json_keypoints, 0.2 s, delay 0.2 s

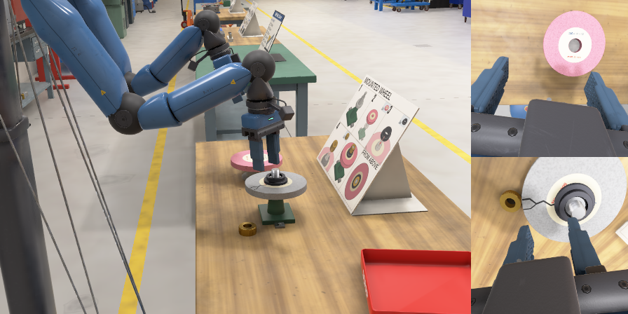R 580 -287 154, 6 -1 -100, 73 68 4, 44. L 540 93 230, 36 -10 -93, -12 -99 6, 94. Base. Camera 455 -1525 597, 4 94 -33, 100 -6 -3
{"right": {"points": [572.9, -285.5, 273.8, 556.7, -308.5, 152.9, 603.1, -265.1, 155.2]}, "left": {"points": [496.3, 104.2, 340.9, 533.2, 36.1, 233.0, 546.6, 149.1, 226.4]}, "base": [0.0, 0.0, 0.000]}

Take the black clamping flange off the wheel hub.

{"right": {"points": [594.0, -262.0, 271.3, 554.7, -283.2, 150.3, 640.4, -243.2, 152.4]}, "left": {"points": [496.0, 103.7, 341.1, 532.9, 35.7, 233.2, 546.3, 148.7, 226.7]}, "base": [-0.2, 0.1, 0.000]}
